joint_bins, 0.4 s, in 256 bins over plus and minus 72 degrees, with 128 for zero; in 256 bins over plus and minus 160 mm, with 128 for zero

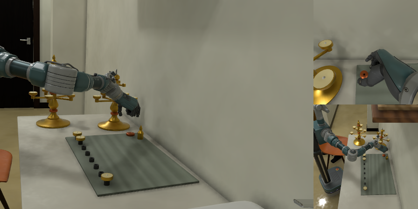R joints 63 76 -73 94 47 -48 98, 616 -432 113, 41 31 -86, 61 -80 0, 43, tips 15 7 125, 16 87 126, 6 43 74, -10 40 66, -21 39 60. Torso joints 632. Base. Camera -601 -1403 495, 81 55 -20, 57 -82 7

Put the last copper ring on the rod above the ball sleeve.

118 127 126 124 116 134 143 115 128 128 128 128 128 128 128 128 128 128 128 128 128 128 128 128 128 128 128
